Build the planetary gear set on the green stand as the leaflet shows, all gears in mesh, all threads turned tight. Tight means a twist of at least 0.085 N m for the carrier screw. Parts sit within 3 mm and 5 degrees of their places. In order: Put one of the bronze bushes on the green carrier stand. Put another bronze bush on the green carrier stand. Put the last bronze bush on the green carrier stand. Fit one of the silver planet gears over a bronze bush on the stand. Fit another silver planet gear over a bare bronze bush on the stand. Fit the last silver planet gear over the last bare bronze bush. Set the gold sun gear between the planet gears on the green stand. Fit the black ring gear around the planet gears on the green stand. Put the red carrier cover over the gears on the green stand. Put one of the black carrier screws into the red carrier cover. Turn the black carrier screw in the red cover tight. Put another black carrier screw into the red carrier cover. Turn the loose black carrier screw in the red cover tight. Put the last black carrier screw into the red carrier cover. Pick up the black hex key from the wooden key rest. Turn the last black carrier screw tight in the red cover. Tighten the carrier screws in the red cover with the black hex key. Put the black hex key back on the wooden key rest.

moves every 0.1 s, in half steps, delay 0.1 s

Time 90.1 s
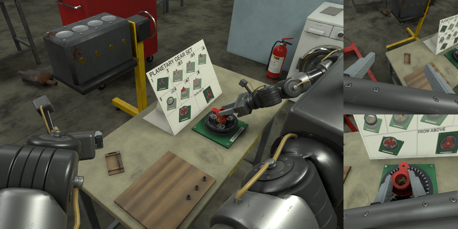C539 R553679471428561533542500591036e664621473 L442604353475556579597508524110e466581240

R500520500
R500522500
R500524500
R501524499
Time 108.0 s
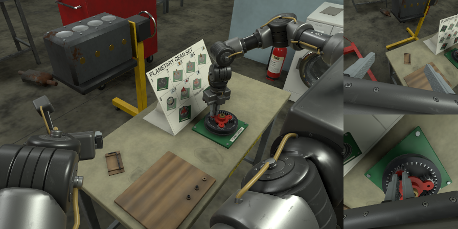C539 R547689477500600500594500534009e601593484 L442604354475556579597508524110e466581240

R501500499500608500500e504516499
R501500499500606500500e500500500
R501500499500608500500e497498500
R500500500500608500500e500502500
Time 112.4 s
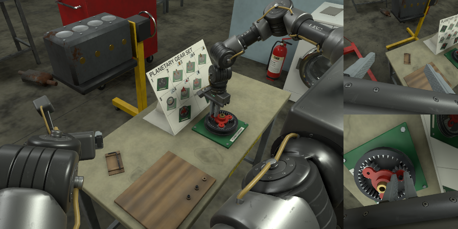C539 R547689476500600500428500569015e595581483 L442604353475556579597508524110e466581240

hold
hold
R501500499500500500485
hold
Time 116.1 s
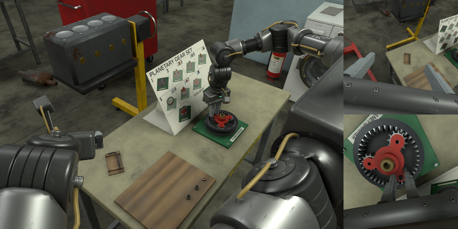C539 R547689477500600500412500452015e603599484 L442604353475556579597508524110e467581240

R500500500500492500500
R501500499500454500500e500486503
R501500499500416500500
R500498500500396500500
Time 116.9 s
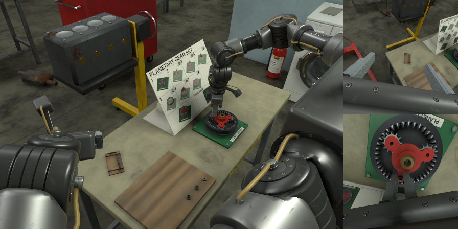C539 R547689476500600500494500400015e601594484 L442604353475556579597508524110e466581240

R500500500500392500500
R500500500500392500500e492478500
R500500500500392500500
R500498500500392500500
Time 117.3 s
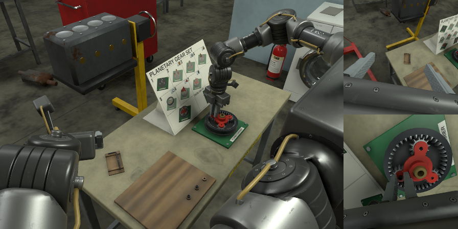C539 R547689476500600500568500426015e600590484 L442604354475556579597508524110e466581240

R500500500500392500500e489474497
R500500500500392500500 Le500498500
R500500500500392500500
R501500499500394500500
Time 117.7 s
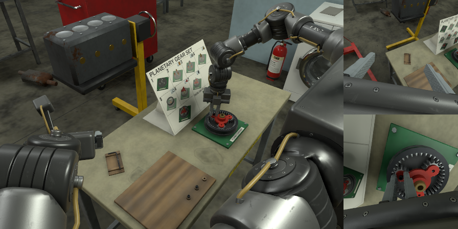C539 R547689476500600500600500498015e597585483 L442604353475556579597508524110e466581240

R500498500500392500500
R501500501500392500500e493490498
R501500501500392500500
R500500500500392500500e501500501 Le500498500
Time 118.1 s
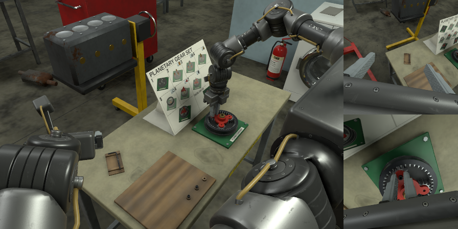C539 R547689476500600500571500570015e595582483 L442604353475556579597508524110e466581240

R500498500500394500500
R500500500500392500500e504504502 Le500498500
R500498500500392500500
R503500500500394500500e501502501
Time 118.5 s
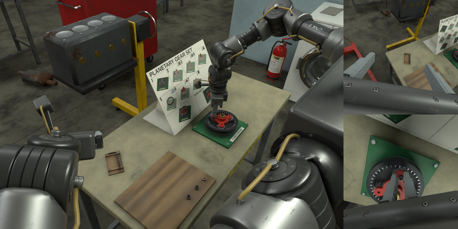C539 R547689476500600500499500600015e595582483 L442604353475556579597508524110e466581240

R500500500500394500500 Le497502503
R500500500500392500500e501504501
R500498500500398500500
R500500500500436500500
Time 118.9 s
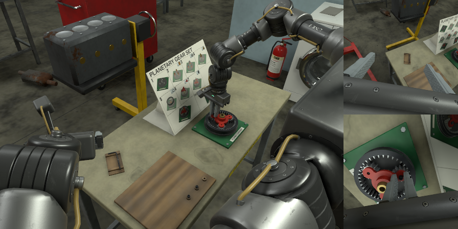C539 R547689476500600500428500569015e595582483 L442604353475556579597508524110e466582240

R500500500
hold
R500500500499500501485
R500500500
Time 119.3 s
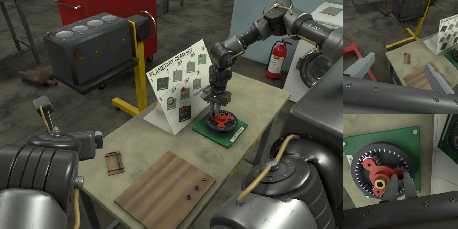C539 R547689477500600500416500555015e595581483 L442604353475556579597508524110e466582240

hold
hold
hold
hold
R500500500500546500500
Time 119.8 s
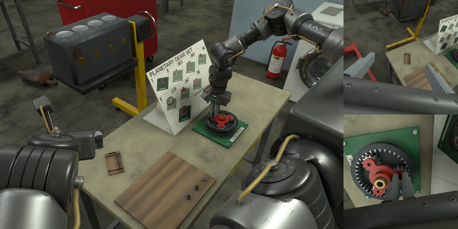C539 R547689477500600500416500554009e595581483 L442604353475556579597508524110e466582240

R500500500500590500500
R500500500500606500500
R500500500500606500500
R500500500500606500500
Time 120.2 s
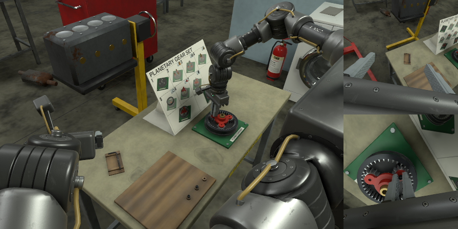C539 R547689477500600500463500593009e597584483 L442604354475556579597508524110e466582240

R500500500500608500500
R500500500500608500500
R500500500500608500500
R500500500500606500500
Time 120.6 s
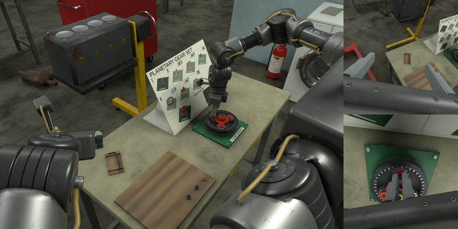C539 R547689476500600500542500591009e599590484 L442604354475556579597508524110e466582240

R500500500500608500500e504516499
R500500500500608500500 Le500496500
R500500500500606500500
R500500500500606500500
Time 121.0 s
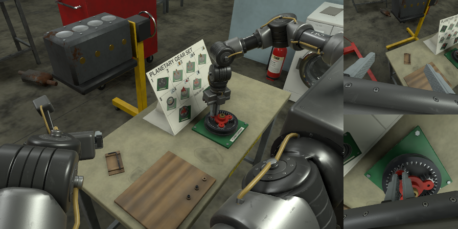C539 R547689476500600500594500533009e601594484 L442604353475556579597508524110e466581240

R500500500500608500500e504514499
R500500500500608500500e500498500
R500500500500608500500
R500500500500608500500e500498500
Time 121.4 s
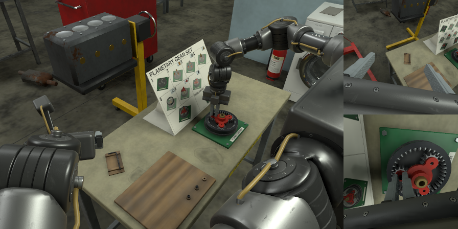C539 R547689476500600500590500456009e602596484 L442604353475556579597508524110e466581240

R500500500500608500500e497496500
R500500500500608500500
R500500500500608500500e500500500
R501500499500608500500e499492501
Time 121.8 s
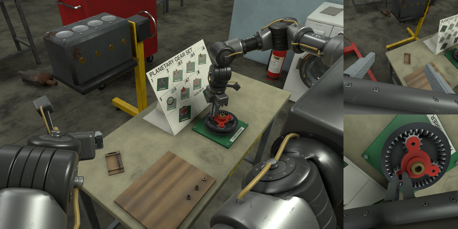C539 R547689476500600500530500405009e602597484 L442604353475556579597508524110e466581240

R501500499500608500500
R501500499500608500500e500500500
R501500499500608500500
R501500499500606500500
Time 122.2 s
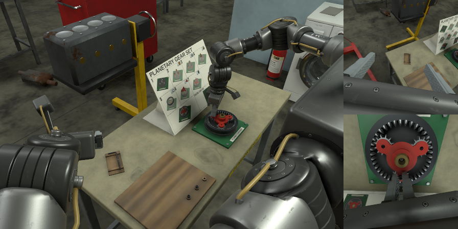C539 R547689477500600500453500412009e602596484 L442604354475556579597508524110e466581240

R501500499499600501510e504516499
R501500499499564501506
hold
hold
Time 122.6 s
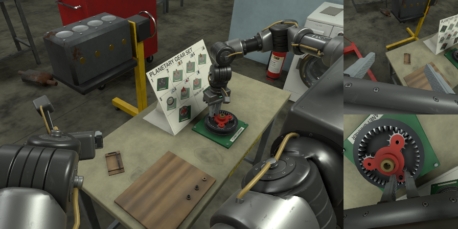C539 R547689476500600500412500452019e603599484 L442604353475556579597508524110e467581240

hold
hold
R500500500500492500500
R500498500500456500500
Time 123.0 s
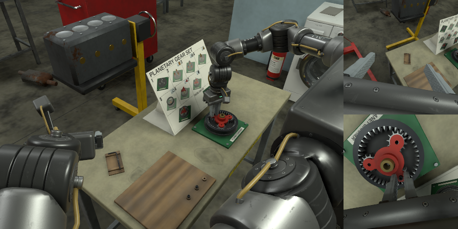C539 R547689476500600500412500452015e603599484 L442604354475556579597508524110e467581240

R500498500500416500500
R500500500500396500500e490482501
R500500500500392500500
R500500500500394500500
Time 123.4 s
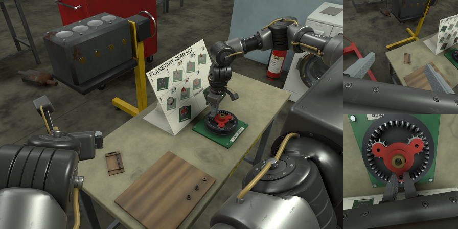C539 R547689476500600500456500410015e602596484 L442604353475556579597508524110e467581240

R500500500500394500500e493478501
R500500500500392500500
R500498500500392500500
R500498500500394500500
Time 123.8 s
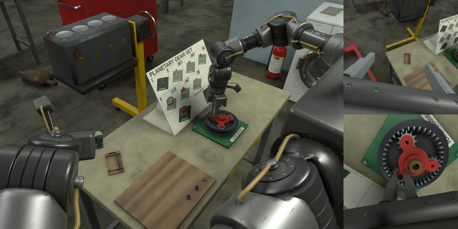C539 R547689476500600500534500406015e601592484 L442604353475556579597508524110e466581240

R501500499500392500500e490474498
R500500500501392501500 Le499500501
R500500500501392501500
R503500500500394500500
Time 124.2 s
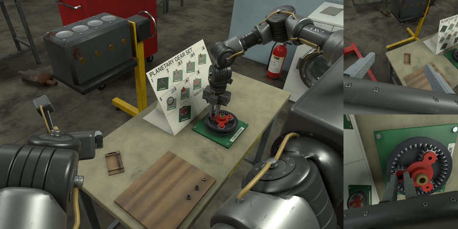C539 R547689476500600500591500459015e599587484 L442604353475556579597508524110e466581240

R500498500500392500500
R500500500500392500500e485474495
R500500500500392500500
R499498501500392500500e493492498
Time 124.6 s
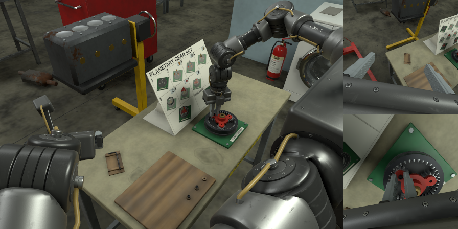C539 R547689476500600500593500537015e596583483 L442604354475556579597508524110e466581240

R500500500500392500500
R501500501500394500500e500502500
R500498500500392500500
R501500499500394500500e501504501
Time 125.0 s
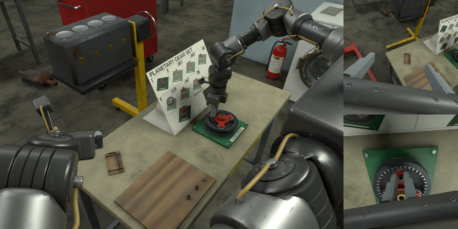C539 R547689477500600500538500593015e595582483 L442604353475556579597508524110e466581240

R500500500500394500500
R501500501500392500500e504504502 Le499502501
R499498501500392500500
R501502499500392500500e500500500 Le499498501
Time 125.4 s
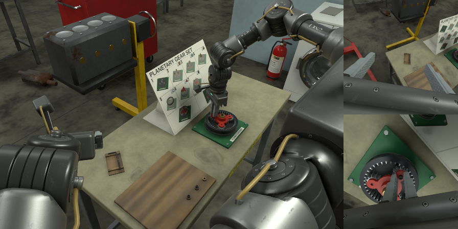C539 R547689477500600500460500592015e595582483 L442604353476556579597508524110e466581240

R500500500500400500500
R501500499500438500500e501500499
R500498500
R500500500500496500500
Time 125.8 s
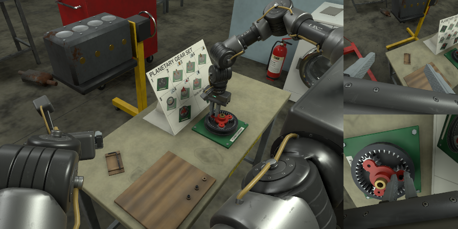C539 R547689476500600500417500555015e595581483 L442604353475556579597508524110e466581240

R501500501500500500485
hold
hold
hold
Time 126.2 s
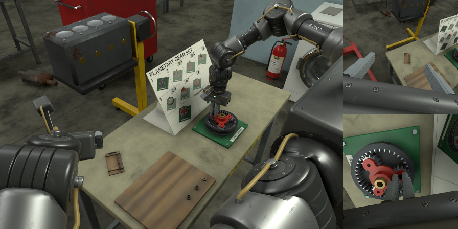C539 R547689477500600500416500555009e595581483 L442604354475556579597508524110e466581240

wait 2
R500500500500544500500
R500500500500588500500
R500500500500606500500
R500500500499608501500
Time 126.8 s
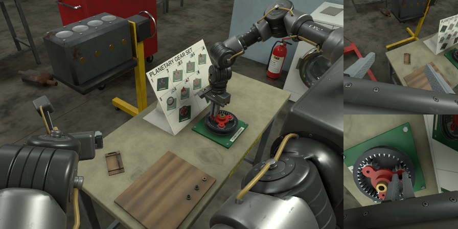C539 R547689477500600500438500578009e596583483 L442604354475556579597508524110e466581240

R500500500499608501500
R500500500500606500500
R500500500500608500500
R500500500500606500500e503514500
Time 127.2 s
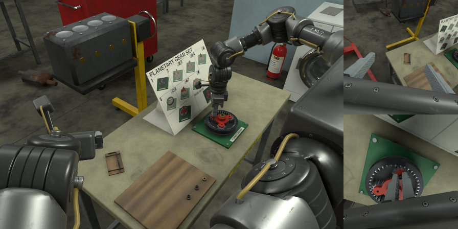C539 R547689476500600500513500599009e599589484 L442604353475556579597508524110e466581240

R500500500500608500500
R500500500500608500500
R500500500500608500500
R500500500500606500500
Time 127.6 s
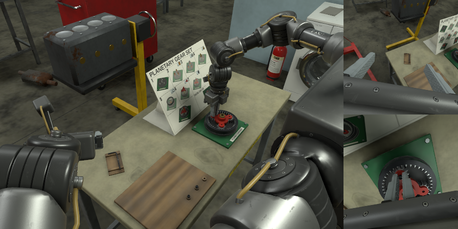C539 R547689476500600500580500560009e601592484 L442604353475556579597508524110e467581240

R500500500500608500500
R500500500500608500500e503508500
R500500500500608500500e497498500
R500500500500606500500
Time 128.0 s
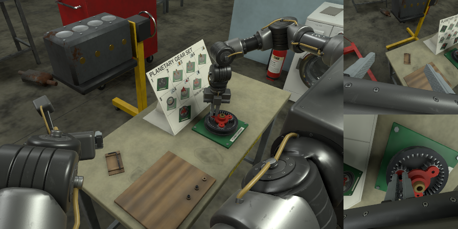C539 R547689476500600500599500484009e602596484 L442604353475556579597508524110e466581240

R500500500500608500500e500500500
R500500500500608500500e499492501
R500500500500608500500
R501500499500608500500e500500500
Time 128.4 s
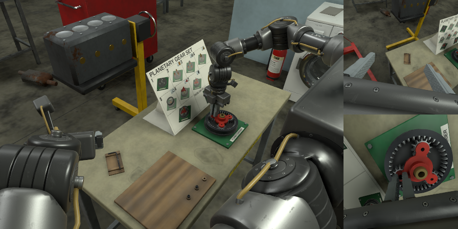C539 R547689476500600500557500418009e602596484 L442604353475556579597508524110e466581240

R503500500500608500500
R501500499500608500500e500496500
R501500499500608500500e497496500
R500500500499608501500
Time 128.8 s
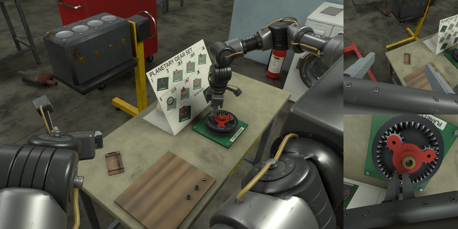C539 R547689477500600501481501402009e602596484 L442604354475556579597508524110e466581240

R500500500499610501500
R500500500500600500500e504512499
R500500500500564500500
R500500500500524500500
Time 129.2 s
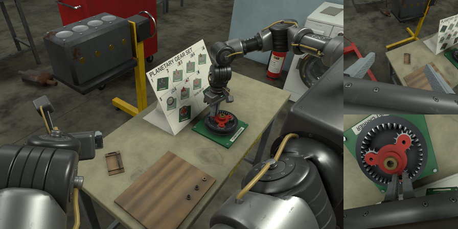C539 R547689476500600500418500443009e603598484 L442604354475556579597508524110e466581240

hold
hold
R500500500500500500510
R500500500500500500507
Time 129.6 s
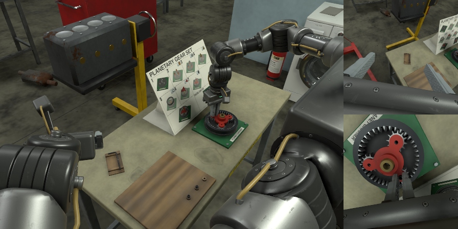C539 R547689476500600500412500453008e603599484 L442604353475556579597508524110e466581240

hold
hold
hold
hold
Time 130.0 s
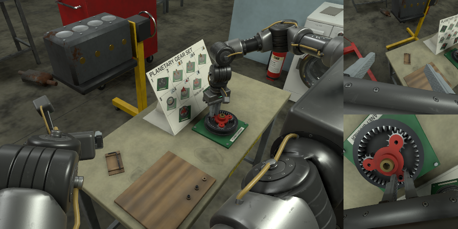C539 R547689476500600500412500453015e603599484 L442604353475556579597508524110e466581240

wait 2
R500480500e501476504
R500458497500498500508e498456507
R495444480500494500500e490450504
R491442460499490499500e482448500 Le500498500
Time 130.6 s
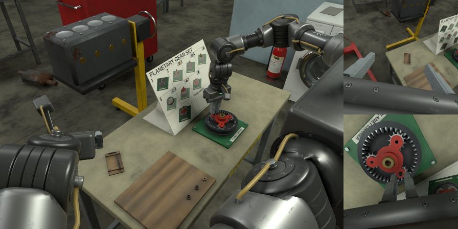C539 R547683476500600500412500452023e603594484 L442604354475556579597508524110e466581240

R485462444499478499500e471464494
R481486434500468500500e464474490
R478500431500462500500e453474483
R481504431500462500500 Le500496500
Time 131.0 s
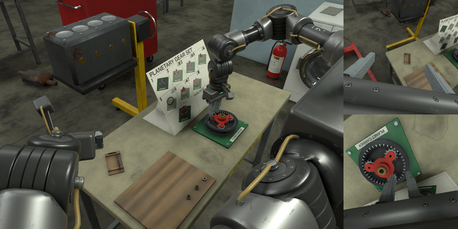C539 R544677463500600500423500437023e597586483 L442604353476556579597508524110e466582240

R481506431500462500500
R482510433499464499500
R479506432497462500500
R481506431499462501500
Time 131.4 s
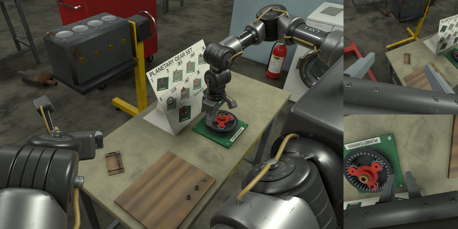C539 R540678449500600500443500418023e587585479 L442604353475556579597508524110e466581240

R481506431500462500500
R481508434500462500500e445500466
R481508434500462500500e451502466
R482506433500462500500e451506463 Le500500500
